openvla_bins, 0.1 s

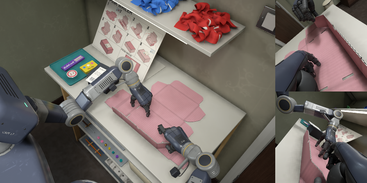R 105 198 986, -31 24 92, -45 -89 8, 30, tips 17 16 107, 16 78 108, 6 43 74, -10 40 66, -22 39 60. L 12 86 1126, -3 64 77, -76 -51 40, 49, tips 16 -3 124, 14 -92 125, 6 -43 74, -10 -40 65, -21 -40 58. Base. Camera 925, 4 -65 -76

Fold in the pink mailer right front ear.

126 123 131 128 123 122 79 128 128 128 128 128 128 128 128 128 128 128 128 128 128 128 128 128 128 128 128 128 127 128 128 128 128 128 128 128 128 128 128 128 128 128 128 128 128 128 128
